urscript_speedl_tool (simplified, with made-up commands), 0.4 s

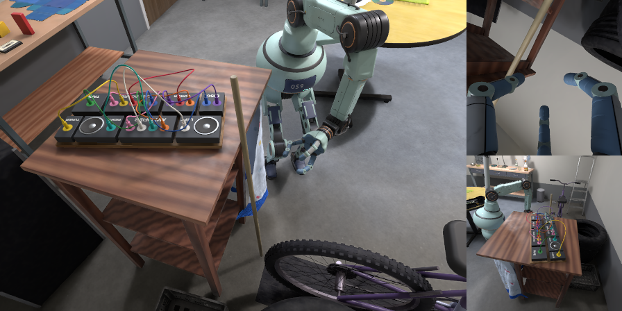R 181 759 590, -71 3 -70, 70 -1 -71, 69, tips 0 -43 146, 37 21 146, -37 22 146. Base. Camera 1478, -4 77 63, 100 5 0

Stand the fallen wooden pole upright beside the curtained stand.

speedl(in_tool([-0.076, 0.002, -0.001, 0.00, 0.00, 0.00]), a=5)
rq_move(130)
set_thumb([0.000, 0.000, 0.000])
set_index([0.000, 0.000, 0.000])
set_middle([0.000, 0.000, 0.000])
set_base([0.000, 0.000, 0.000])
